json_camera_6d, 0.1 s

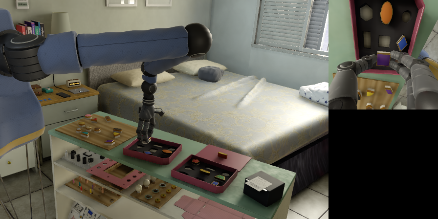R -88 138 1677, -6 94 34, -40 29 -87, 32, tips 0 -27 176, 15 28 178, -15 28 178. Base. Camera 798, 5 -94 -35
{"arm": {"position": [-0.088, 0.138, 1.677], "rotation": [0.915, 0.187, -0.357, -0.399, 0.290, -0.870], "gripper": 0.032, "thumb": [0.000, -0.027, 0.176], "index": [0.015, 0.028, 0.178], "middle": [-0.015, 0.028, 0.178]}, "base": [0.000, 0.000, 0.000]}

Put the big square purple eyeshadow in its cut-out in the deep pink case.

{"arm": {"position": [-0.060, 0.153, 1.668], "rotation": [0.913, 0.184, -0.365, -0.406, 0.294, -0.865], "gripper": 0.017, "thumb": [0.000, -0.018, 0.174], "index": [0.015, 0.021, 0.176], "middle": [-0.015, 0.021, 0.176]}, "base": [0.000, 0.000, 0.000]}
